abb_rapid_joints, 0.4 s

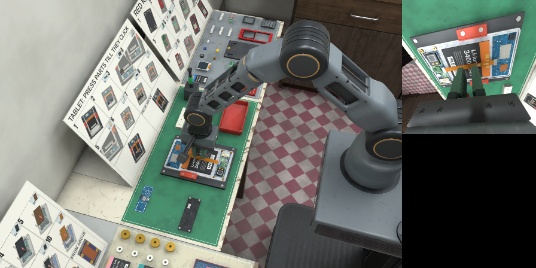R joints -4 43 100 1 37 -87, 528 35 54, 0 1 -100, 100 1 0, 14. Torso joints 522. Base. Camera 294 742 1121, 19 -57 -80, -96 -30 -1
MoveAbsJ [-4.1,42.6,100.4,0.6,37.0,-87.0], vmax, fine, tool0;
g_MoveTo 13.7;
Set_torso [521.7];
Set_base [0.0,0.0,0.0];

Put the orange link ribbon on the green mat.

MoveAbsJ [-4.2,43.8,100.3,0.5,35.9,-86.8], vmax, fine, tool0;
Set_base [0.1,0.0,0.0];
